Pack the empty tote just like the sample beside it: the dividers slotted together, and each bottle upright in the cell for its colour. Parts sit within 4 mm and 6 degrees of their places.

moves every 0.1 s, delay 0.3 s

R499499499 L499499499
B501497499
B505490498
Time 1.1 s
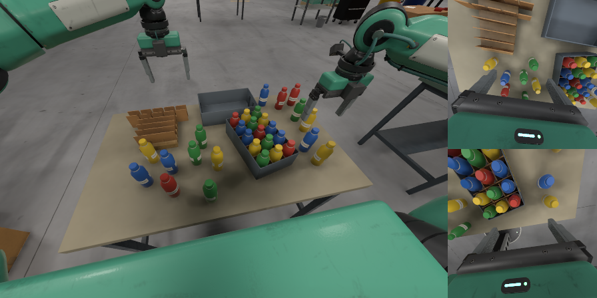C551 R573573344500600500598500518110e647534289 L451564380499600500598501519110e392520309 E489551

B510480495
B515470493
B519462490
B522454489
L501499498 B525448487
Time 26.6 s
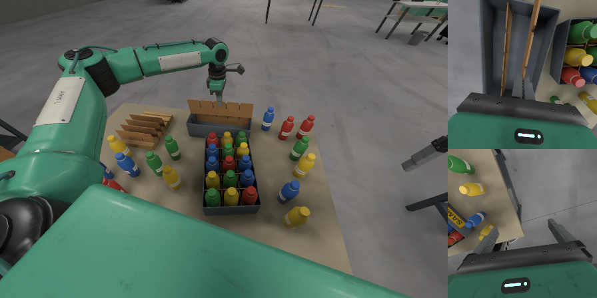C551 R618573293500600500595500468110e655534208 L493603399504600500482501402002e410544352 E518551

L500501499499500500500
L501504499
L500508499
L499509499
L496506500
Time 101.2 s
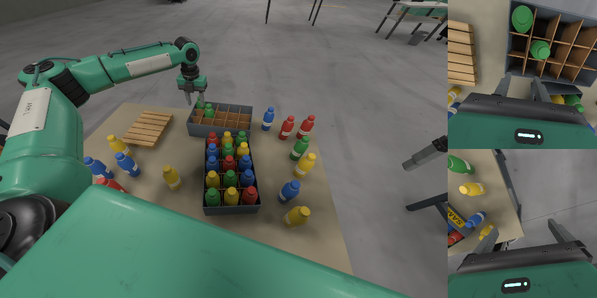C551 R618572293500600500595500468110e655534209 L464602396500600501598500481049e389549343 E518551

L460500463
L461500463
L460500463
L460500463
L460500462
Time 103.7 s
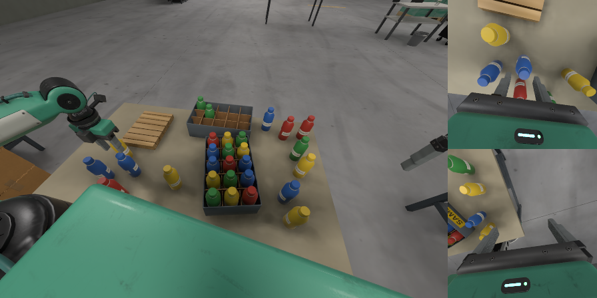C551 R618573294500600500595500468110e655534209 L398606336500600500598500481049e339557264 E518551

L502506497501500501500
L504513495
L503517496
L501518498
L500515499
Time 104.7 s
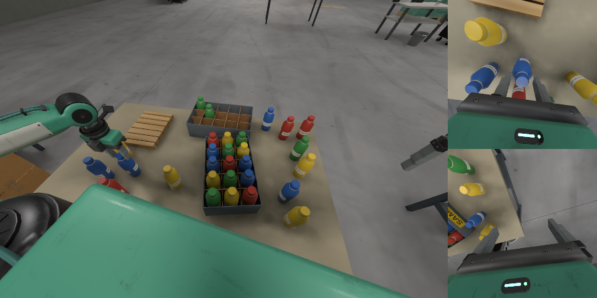C551 R618573294500600500595500468110e655534209 L400615335500600501598500481049e339556264 E518551

L500500499500500500460
L500500499500500500464
hold
hold
hold
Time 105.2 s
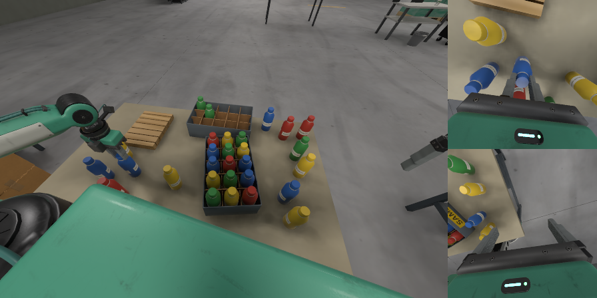C551 R618573294500600500595500468110e655534209 L400616335500600500598501481028e339556264 E518551

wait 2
L500489499e500504500
L501476500e500505502
L505462503e501504510
L510453507
L517452512
L524456518
L529463523
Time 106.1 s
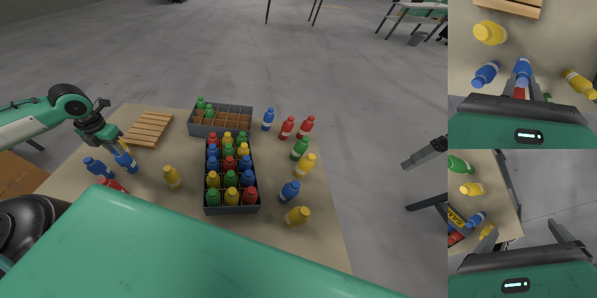C551 R618573294500600500595500468110e655534209 L401607335500600500598500481028e339557266 E518551

L534469526500500499500
L537475527
L538479529
L539482530
L540486530
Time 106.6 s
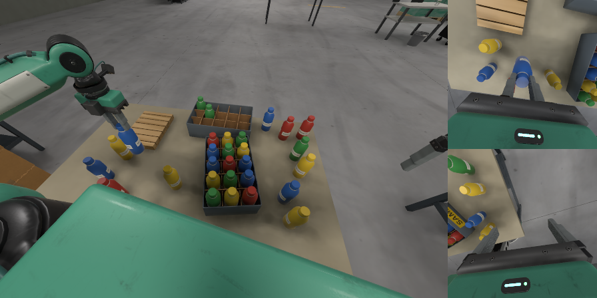C551 R618573294500600500595500468110e655534209 L414585346500600500598500481028e344553289 E518551

L541489531e531487546
L541491531e533485542
L541492531
L541494531
L541496532
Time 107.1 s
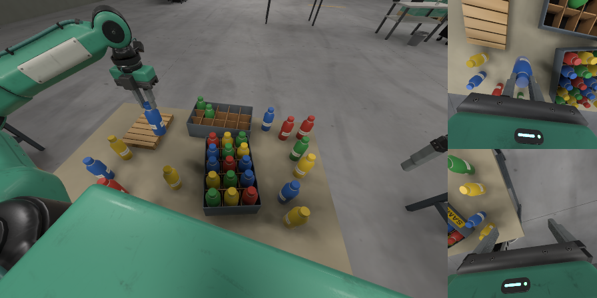C551 R618573293500600500595500468110e655534209 L435577363500600500598500481028e359547316 E518551

L541498531
L541498532
L539499531
L534501527e538494522
L528502522
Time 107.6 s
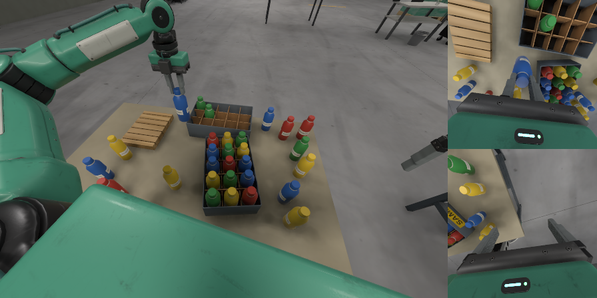C551 R618573293500600500595500468110e655534209 L457575380500600500598500481028e379542336 E518551

L518502514
L510504508
L503502503500500499500
hold
hold
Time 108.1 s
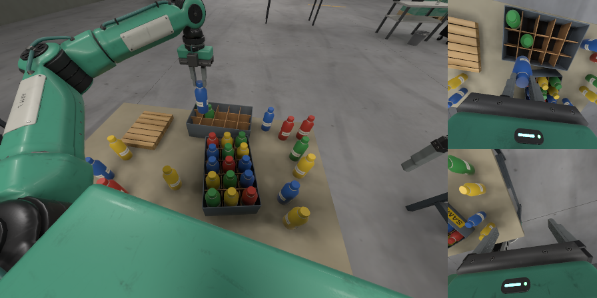C551 R618573293500600500595500468110e655534208 L474576393500600500598500481028e396540346 E518551

hold
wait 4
L498498499
hold
hold
hold
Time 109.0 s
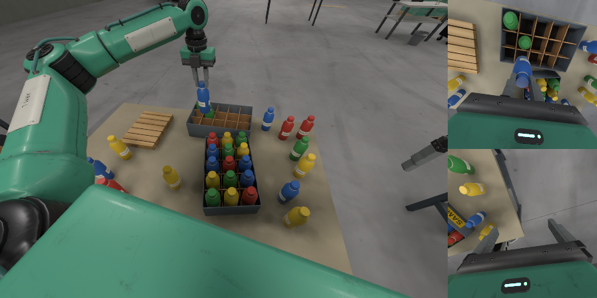C551 R618573293500600500595500468110e655534208 L476577394500600500598500481028e397541347 E518551

L500512500
L499527500
L499538500
L499541499e497516500
L499545499e498515500
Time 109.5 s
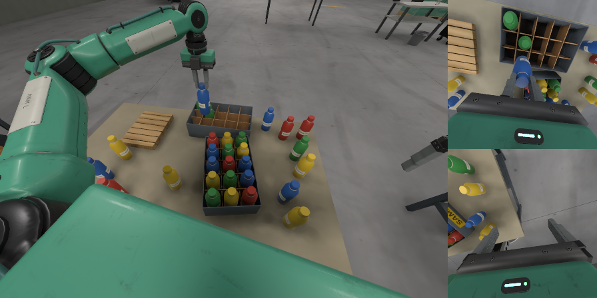C551 R618573293500600500595500468110e655534209 L475580395500600500598500481028e397542347 E518551

L499545499
L499540499
L499532499
L499521498
L500511499
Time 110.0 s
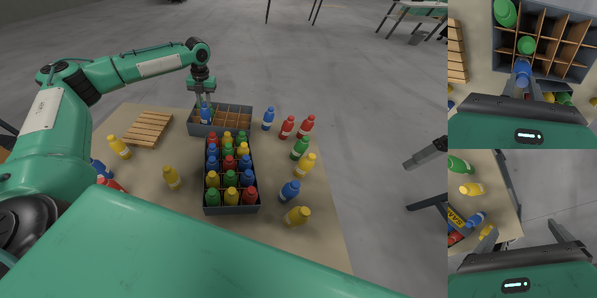C551 R618572293500600500595500468110e655534208 L475603395500600500598500481028e395550346 E518551

L500504499
hold
hold
hold
L499501499
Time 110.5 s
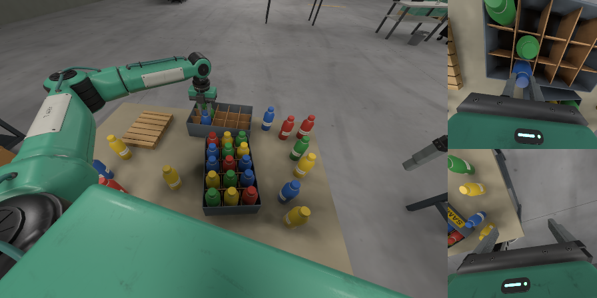C551 R618572293500600500595500468110e655534208 L475612395501600500598499481028e395555346 E518551

L499504499500500500520
L500504499
L500501499
hold
L499497499
L499487499
L497477498
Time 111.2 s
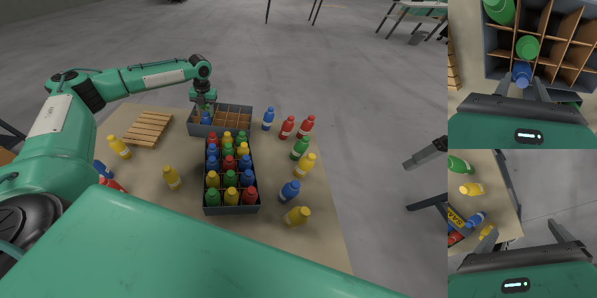C551 R618572293500600500595500468110e655534209 L476614395500600500598499481048e395556347 E518551

L484472493
L469473488e474489486
L456482483e463492478
L449492480e459497473
L447500479e458502469
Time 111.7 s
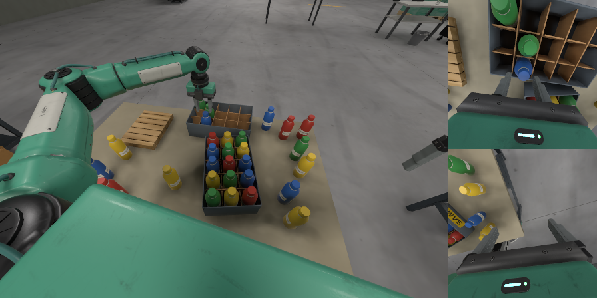C551 R618572293500600500595500468110e655534208 L473606393500600500598500481048e392553345 E518551

L448500480500500501500
L448500480
L448499479
L448499479
L449499480
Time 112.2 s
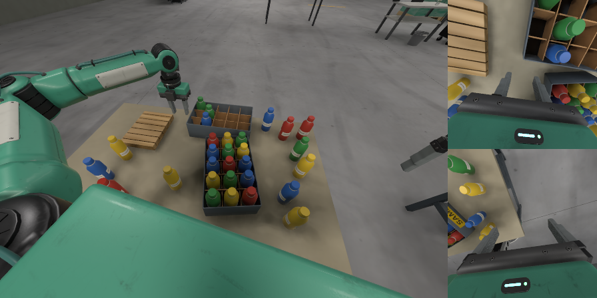C551 R618573293500600500595500468110e655534209 L447603384500600501598500481048e371552330 E518551

L449499480
L449499480
L449499479
L449499479
L449500479
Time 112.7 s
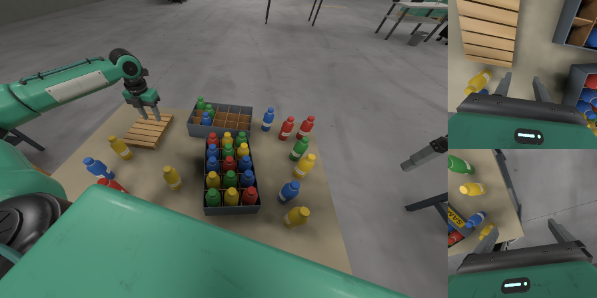C551 R618573293500600500595500468110e655534209 L420603373500600500598500481048e353554308 E518551

L451501480e486503460
L457503483e489504466
L464504485e492503472
L476505490e495501482
L486506494e497500490
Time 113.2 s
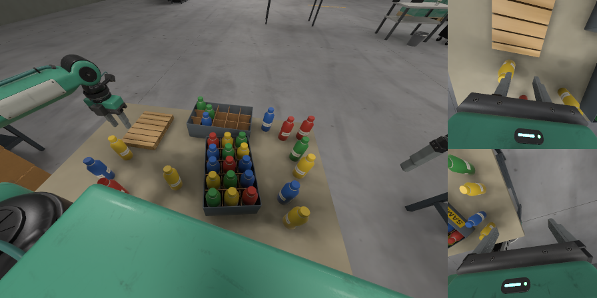C551 R618573293500600500595500468110e655534209 L392603363500600500598500481048e343554284 E518551

L493504497500500501500e498500496
Le500500500
hold
hold
hold
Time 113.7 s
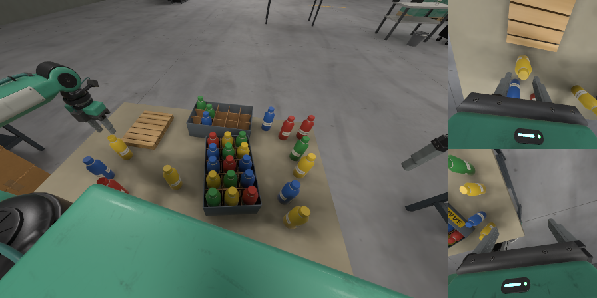C551 R618573294500600500595500468110e655534209 L380605359500600500598500481048e341554275 E518551

hold
L501499499
L502499499
hold
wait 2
L501506496
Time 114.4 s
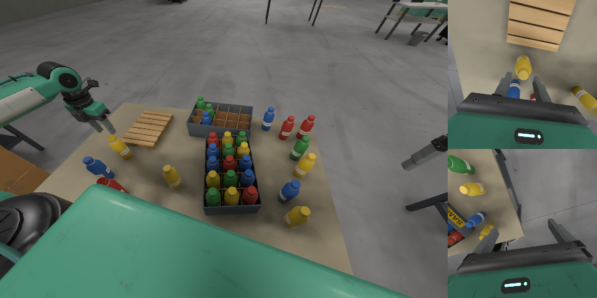C551 R618573293500600500595500468110e655534209 L381605359500600500598500481048e341554275 E518551

L503513494
L502517495
L501518497
L500515499
L500510499
L500504499
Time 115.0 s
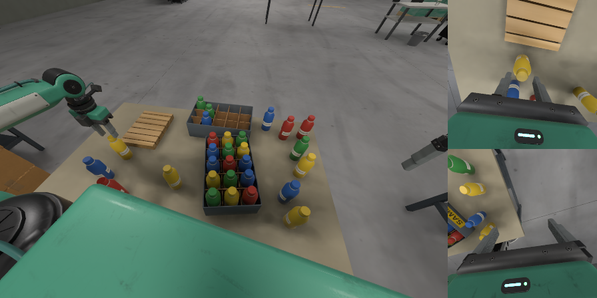C551 R618573293500600500595500468110e655534209 L382610357500600500598500481048e340554274 E518551

hold
hold
L500499499500500500460
L500499499500500500460
L500499499500500500464
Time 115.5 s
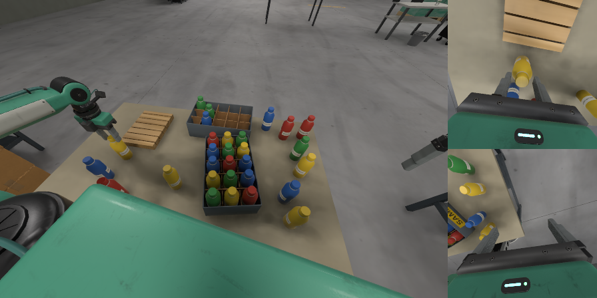C551 R618573293500600500595500468110e655534209 L382615357500600500598500481048e340554274 E518551

hold
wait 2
L501487499
L502473500
L508459504
L516450509
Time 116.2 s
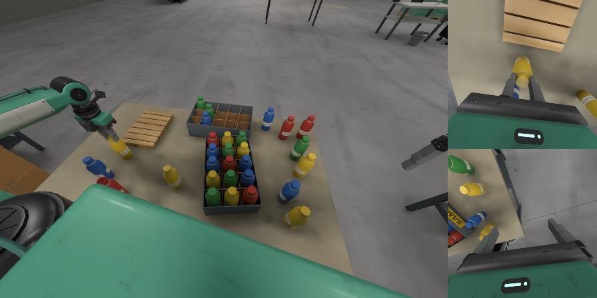C551 R618573293500600500595500468110e655534209 L382615357500600500598500481029e340554274 E518551

L525452516
L532458521
L537465525
L541471526
L543476528501500499500e522491548
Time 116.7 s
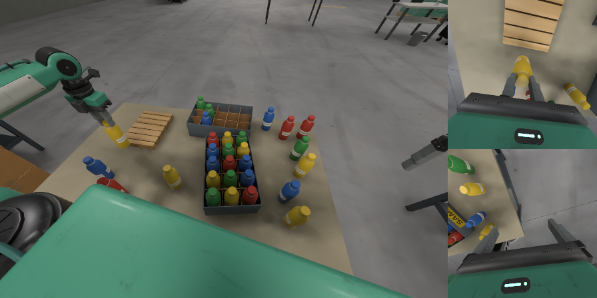C551 R618572294500600500595500468110e655534209 L388595361500600500598500481029e342554282 E518551

L545480529e525489547
L546484529e529488547
L546487530
L546488530
L546491530
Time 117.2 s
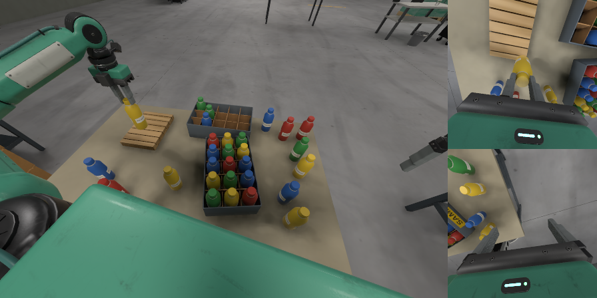C551 R618574293500600500595500468110e655534209 L410582376500600500598500481029e353552307 E518551

L546493530
L547494531
L547495531e544492535
L547496531e546491532
L547497530e548492529
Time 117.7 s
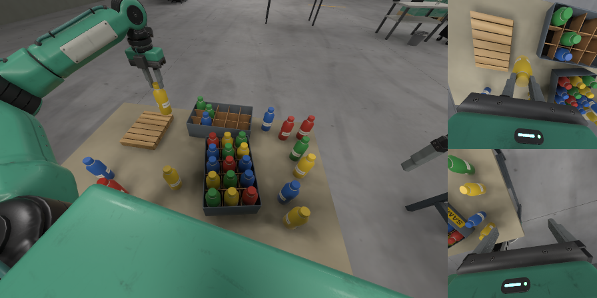C551 R618573293500600500595500468110e655534209 L434576393500600500598500481029e371546330 E518551

L546498530500500500500e552494527
L546498531e556494525
L545499530e556495521
L541500527e553496516
L533502522e547496512
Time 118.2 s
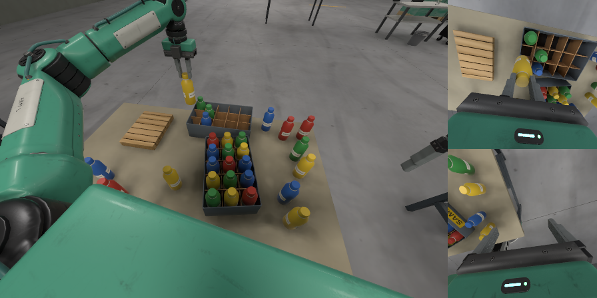C551 R618573293500600500595500468110e655534208 L460574410500600500598500481029e396542346 E518551

L522503516
L512503509
L504503504
hold
hold
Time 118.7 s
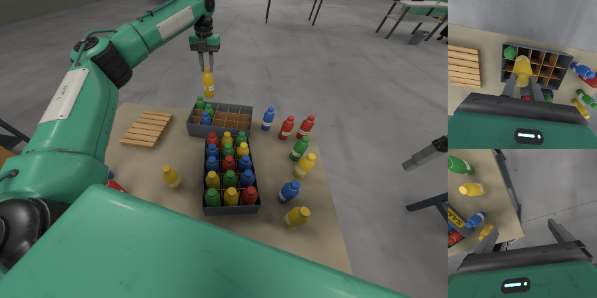C551 R618573293500600500595500468110e655534208 L480575423500600500598500481029e421539354 E518551

hold
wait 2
L498498498
L497498498
L497498499
hold
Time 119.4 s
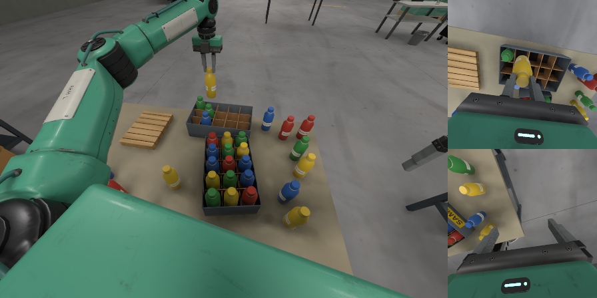C551 R618573293500600500595500468110e655534208 L481576425500600500598500481029e423540354 E518551

hold
hold
L499512499
L499526500
L498538500
L499542499
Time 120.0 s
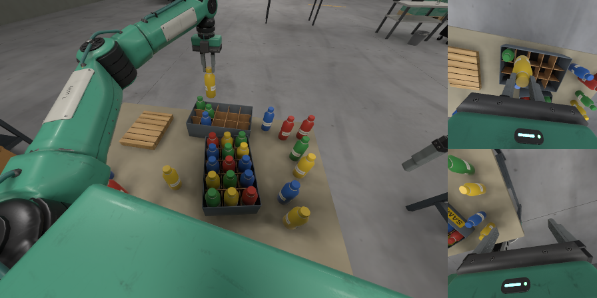C551 R618573293500600500595500468110e655534208 L481576425500600500598500481029e422540354 E518551

L499545499
L499544499e500521501
L499540498e500518500
L499532498e501513500
L499521499
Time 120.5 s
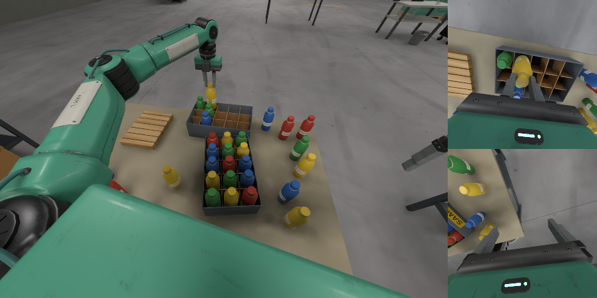C551 R618573293500600500595500468110e655534208 L481596425500600500598500481029e420551354 E518551

L499511499
L500504499
hold
hold
hold
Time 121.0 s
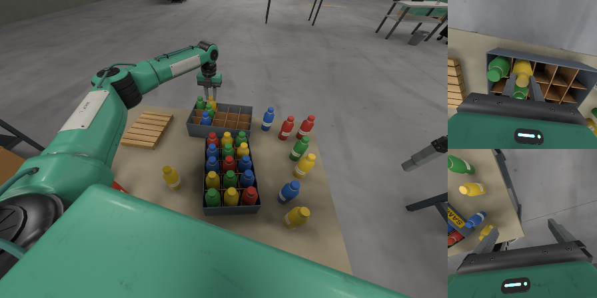C551 R618573293500600500595500468110e655534208 L481612425500600500598500481029e419557354 E518551

hold
L499501499
L500504499500500500520
hold
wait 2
L499498499
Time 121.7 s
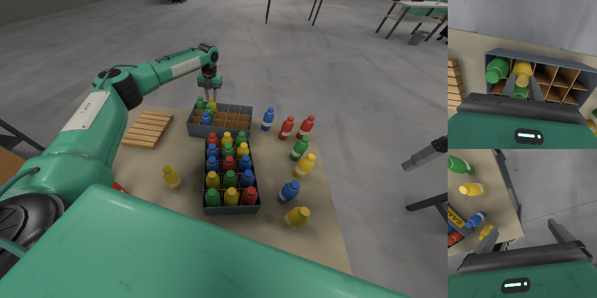C551 R618573293500600500595500468110e655534208 L481614425500600500598500481031e420558354 E518551

L499487499
L500476496
L508471483
L518473469
L525483459
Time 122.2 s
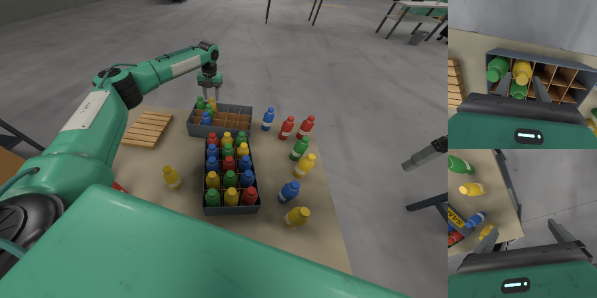C551 R618573293500600500595500468110e655534208 L481611425500600500598500481049e420557354 E518551

L528493454e495498499
L529499451e498500500
L530499450e502501501
L530500451e506503502
L530500451e510502503
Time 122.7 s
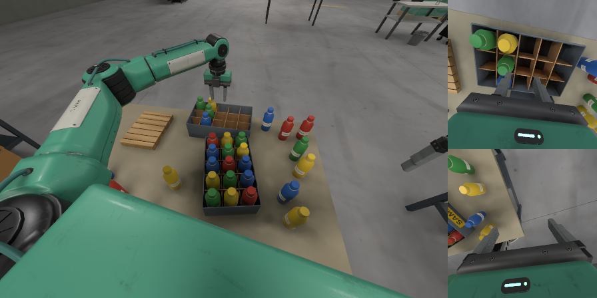C551 R618574293500600500595500468110e655534208 L493602406500600501598500481049e416554354 E518551

L530500451e513501502
L529499451e515501503
L529499452e519502504
L529500451e522501503
L529500451e525501504
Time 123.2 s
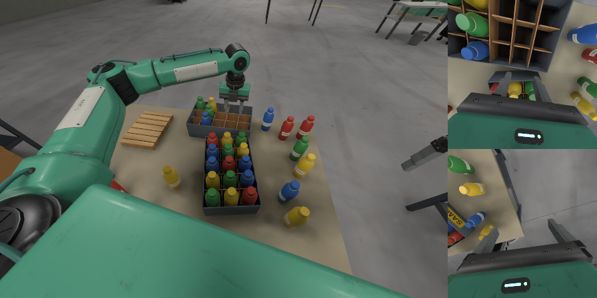C551 R618573293500600500595500468110e655534208 L509602380500600501598500481049e419554355 E518551

L529499451e528501503
L529499452e530500502
L529500452
L529499452
L529498452
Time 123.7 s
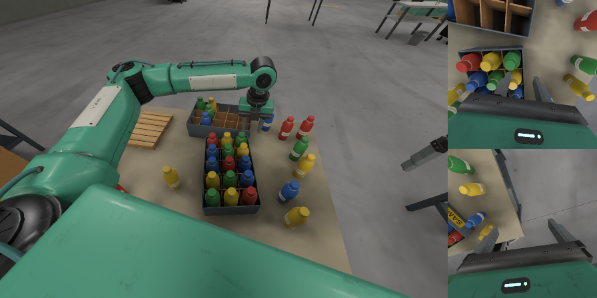C551 R618573293500600500595500468110e655534209 L525602354500600501598500481049e431554356 E518551

L528499451
L528500451
L528500452e544498492
L528501453e544498490
L525503458e538502490
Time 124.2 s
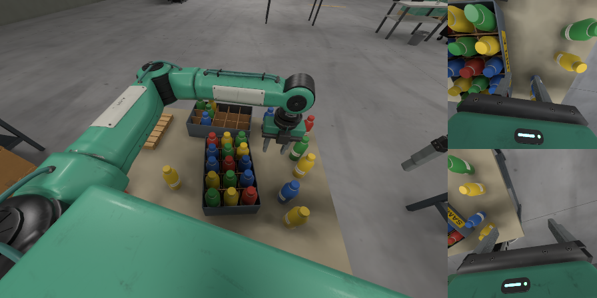C551 R618573293500600500595500468110e655534209 L541602328500600500598500481049e450554356 E518551

L520505465e532503490
L513506476
L507507487
L502505494
hold
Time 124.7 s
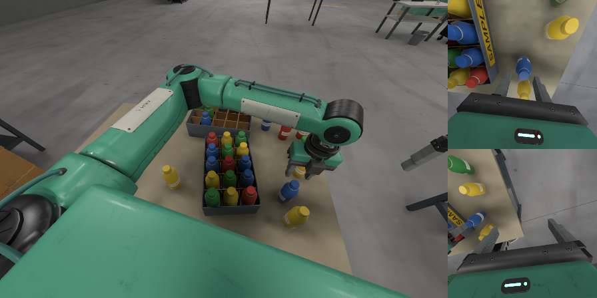C551 R617573293500600500595500468110e654534209 L554604306500600500598500481049e472553351 E518551

hold
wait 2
L497506501
L495513503
L495518502
L497518500
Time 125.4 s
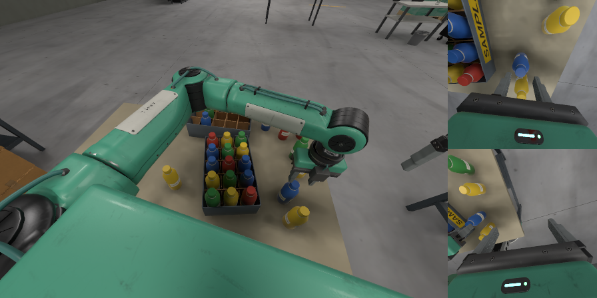C551 R617573293500600500595500468110e654534209 L556606304500600500598500481049e475554350 E518551

L499515499
L499509499
L499504499
hold
hold
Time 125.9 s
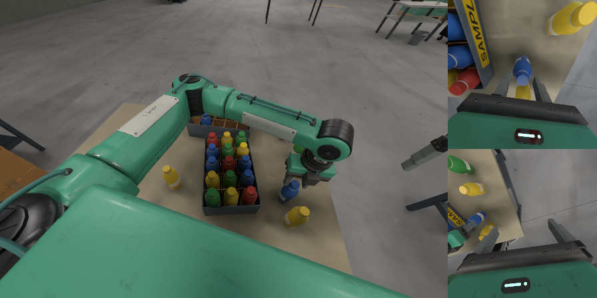C551 R617573293500600500595500468110e654534209 L555614305500600500598500481049e473559350 E518551

L498499499500500500460
L499500499500500500460
L499500500500500500460
hold
hold
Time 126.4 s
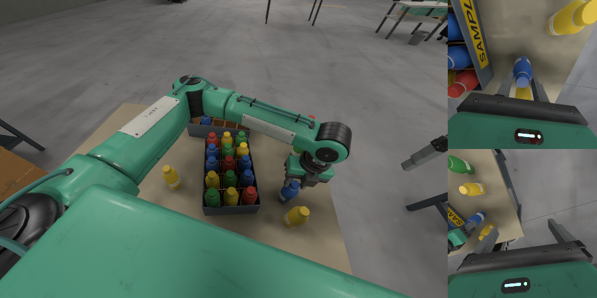C551 R617573293500600500595500468110e654534209 L554615305500600500598500481031e473560350 E518551

hold
L499488500
L498474500
L496459502
L494449505
L490447511
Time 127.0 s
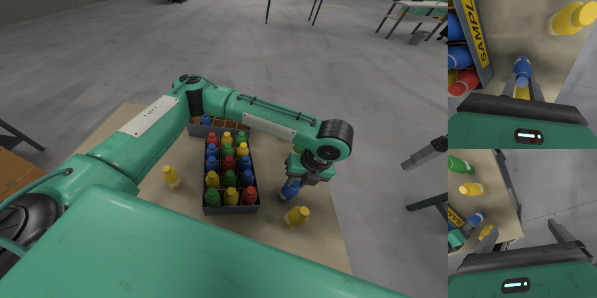C551 R617573293500600500595500468110e654534209 L555612305500600500598500481029e473559350 E518551

L486450517e483471504
L480456524
L475461530500500499500
L471471535e462480506
L469478539e459477504
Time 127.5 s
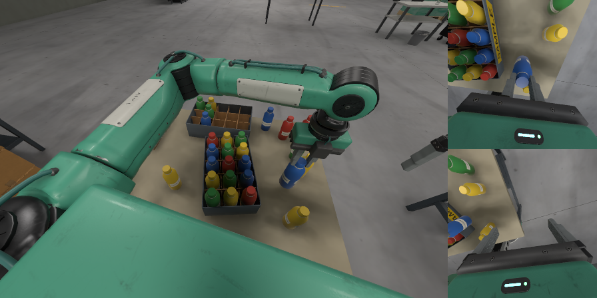C551 R617573293500600500595500468110e654534209 L550587311500600500598500481029e469546352 E518551

L468485541e458488504
L467491543e461498503
L466496544
L466498544
L466498543
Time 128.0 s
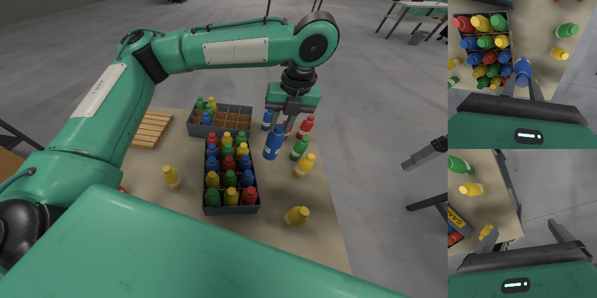C551 R618573293500600500595500468110e655534209 L535575332501600500598499481029e448536355 E518551

L466499542
L466499542
L466499543
L466498543e475503496
L466499543e476500495
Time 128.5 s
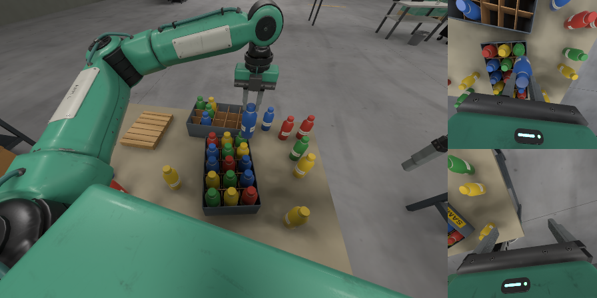C551 R618573293500600500595500468110e655534209 L517575356501600500598499481029e428539355 E518551

L466499542
L467499541
L471500537
L476501530
L483503520
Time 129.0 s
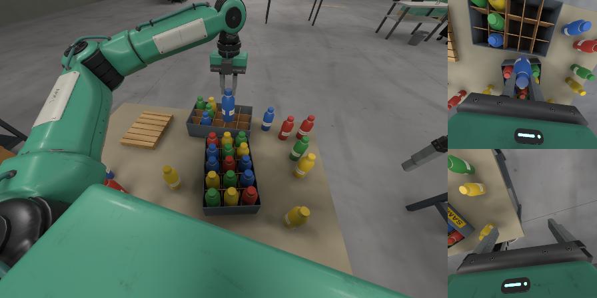C551 R618573293500600500595500468110e655534208 L500575379500600499598499481029e414541353 E518551

L489504511
L495502504
L498499501
hold
hold
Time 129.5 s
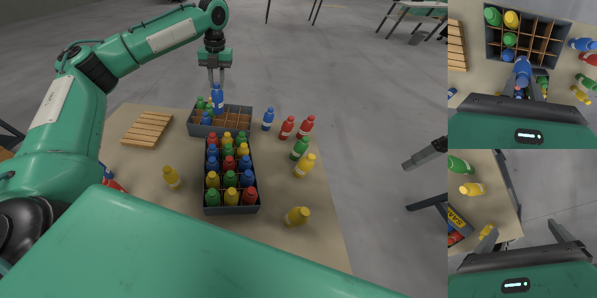C551 R618573293500600500595500468110e655534208 L490577392500600500598500481029e409543351 E518551

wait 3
L500498498
hold
L500499499
hold
hold
L500512499
